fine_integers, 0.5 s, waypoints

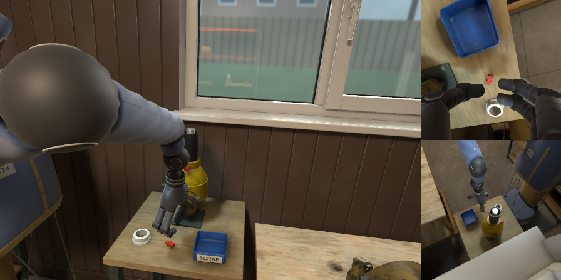R 617 54 793, -6 10 -99, -41 -91 -6, 22, tips 0 -23 158, 15 22 160, -15 22 160. Base. Camera 767 -661 1340, -5 95 -31, 100 7 4
61679,5417,79297,-29890,6407,1198,2227,0,-2289,15803,1517,2199,15988,-1517,2177,15977,0,0,0

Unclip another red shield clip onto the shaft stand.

62734,7551,90409,-27772,11592,1255,2427,0,-2413,15874,1517,2253,16000,-1517,2227,15991,11,-7,1
